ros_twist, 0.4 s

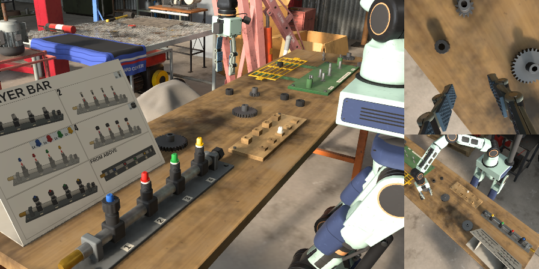R 612 -219 131, 0 1 -100, -95 31 1, 56. Base. Camera -116 1066 528, 49 -77 -41, -84 -54 1

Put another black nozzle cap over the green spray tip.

twist: {linear: {x: 0.050, y: -0.158, z: -0.129}, angular: {x: 0.00, y: 0.01, z: 0.68}}
gripper: {position: 0.056}
cmd_vel: {linear: {x: 0.000, y: 0.000}, angular: {z: 0.000}}
